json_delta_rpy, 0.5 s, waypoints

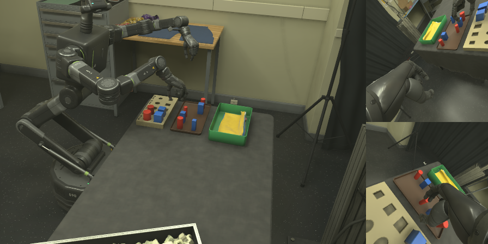R 571 -58 109, -1 0 -100, 93 37 -1, 43, tips 15 18 124, 24 76 125, 6 76 125, -10 40 66, -21 39 60. L 544 346 183, 0 0 -100, -81 59 0, 16, tips 15 -25 124, 16 -68 126, 6 -44 74, -10 -40 66, -21 -39 60. Base. Camera 964 -1642 932, -19 84 -51, 97 24 4

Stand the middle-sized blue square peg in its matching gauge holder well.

{"right": {"position": {"x": 112.3, "y": 56.7, "z": -13.9}, "rotation": {"roll": -0.1, "pitch": -0.7, "yaw": -19.8}, "thumb": {"thumb_x": 0.2, "thumb_y": 0.1, "thumb_z": 0.0}, "index": {"index_x": 0.0, "index_y": 0.1, "index_z": 0.0}, "ring": {"ring_x": 0.0, "ring_y": 0.1, "ring_z": 0.1}, "little": {"little_x": 0.2, "little_y": 0.0, "little_z": 0.1}}, "left": {"position": {"x": -0.2, "y": 0.0, "z": -0.1}, "thumb": {"thumb_x": 0.0, "thumb_y": -0.1, "thumb_z": 0.0}, "index": {"index_x": -1.0, "index_y": -0.3, "index_z": -0.9}, "middle": {"middle_x": -0.8, "middle_y": -0.4, "middle_z": 0.0}, "ring": {"ring_x": 0.0, "ring_y": 0.1, "ring_z": 0.0}, "little": {"little_x": -0.6, "little_y": 0.0, "little_z": -0.7}}}
